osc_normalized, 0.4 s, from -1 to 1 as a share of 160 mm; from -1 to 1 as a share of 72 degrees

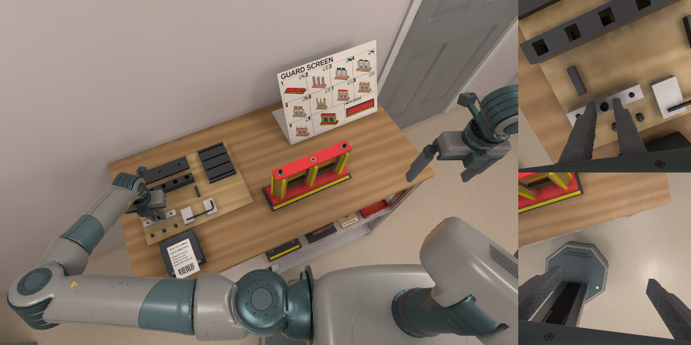R 380 -202 379, 0 0 -100, 0 -100 0, 128. L 392 624 44, 0 0 -100, 16 -99 0, 25. Base. Camera 24 229 1084, 46 3 -89, 1 -100 -3

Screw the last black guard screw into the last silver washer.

[0.000, 0.000, 0.000, 0.000, 0.000, 0.000, -1.00, -0.002, 0.002, -0.008, -0.001, -0.006, -0.007, 1.00, 0.000, 0.000, 0.000]
